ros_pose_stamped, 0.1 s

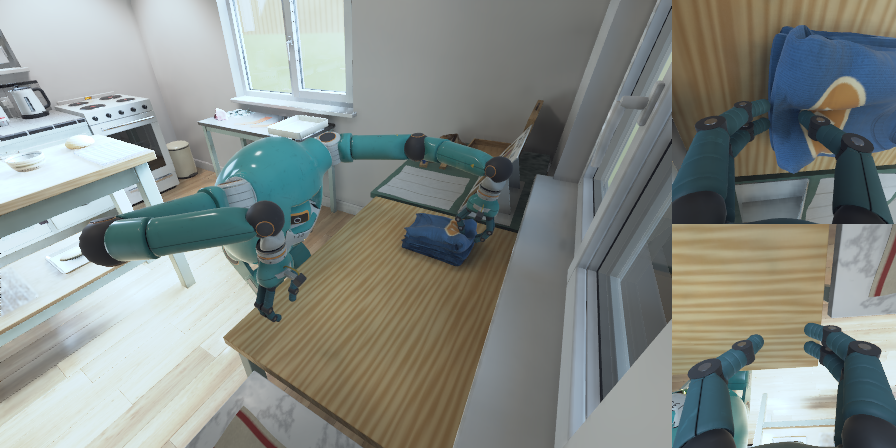R 366 -365 138, 1 0 -100, -2 -100 0, 45, tips 0 -32 146, 12 30 146, -12 30 147. L 650 215 78, -13 0 -99, -99 -2 13, 31, tips 0 25 145, 12 -23 146, -12 -23 146. Base. Camera 760 -693 687, -48 68 -56, 83 55 -5
right_pose: {position: {x: 0.3661, y: -0.3651, z: 0.1383}, orientation: {x: 1.000, y: -0.010, z: 0.003, w: 0.002}}
right_gripper: {position: 0.0448}
right_thumb: {thumb_x: 0.0000, thumb_y: -0.0316, thumb_z: 0.1456}
right_index: {index_x: 0.0115, index_y: 0.0301, index_z: 0.1464}
right_middle: {middle_x: -0.0115, middle_y: 0.0304, middle_z: 0.1470}
left_pose: {position: {x: 0.6503, y: 0.2153, z: 0.0778}, orientation: {x: 0.712, y: -0.699, z: -0.045, w: 0.046}}
left_gripper: {position: 0.0308}
left_thumb: {thumb_x: 0.0000, thumb_y: 0.0249, thumb_z: 0.1454}
left_index: {index_x: 0.0115, index_y: -0.0230, index_z: 0.1465}
left_middle: {middle_x: -0.0115, middle_y: -0.0230, middle_z: 0.1464}
base: {forward: 0.0000, left: 0.0000, turn_left: 0.000}

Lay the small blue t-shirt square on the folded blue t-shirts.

right_gripper: {position: 0.0453}
right_thumb: {thumb_x: 0.0000, thumb_y: -0.0316, thumb_z: 0.1457}
right_index: {index_x: 0.0115, index_y: 0.0305, index_z: 0.1467}
right_middle: {middle_x: -0.0115, middle_y: 0.0303, middle_z: 0.1471}
left_pose: {position: {x: 0.6527, y: 0.2151, z: 0.0778}, orientation: {x: 0.713, y: -0.699, z: -0.038, w: 0.040}}
left_gripper: {position: 0.0378}
left_thumb: {thumb_x: 0.0000, thumb_y: 0.0279, thumb_z: 0.1453}
left_index: {index_x: 0.0115, index_y: -0.0260, index_z: 0.1465}
left_middle: {middle_x: -0.0115, middle_y: -0.0260, middle_z: 0.1463}
